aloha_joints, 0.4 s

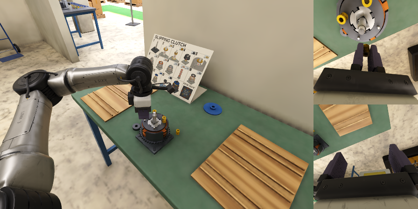R joints 128 7 -104 66 -52 99 -123, 534 1 392, 0 0 -100, 0 -100 0, 94. L joints 113 86 -101 120 -82 99 8, 374 449 170, 0 -1 -100, -44 -90 1, 14. Torso joints 261. Base. Camera 204 73 569, 39 65 -65, 86 -52 0
[1.973, 1.507, -1.764, 2.099, -1.433, 1.733, 0.141, 0.15, 2.241, 0.129, -1.811, 1.150, -0.910, 1.724, -2.150, 1.00, 0.261, 0.000, 0.000, 0.000]

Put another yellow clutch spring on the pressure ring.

[1.929, 1.516, -1.778, 2.054, -1.479, 1.692, 0.082, 0.07, 2.242, 0.129, -1.811, 1.150, -0.909, 1.724, -2.150, 1.00, 0.261, 0.000, 0.000, 0.000]
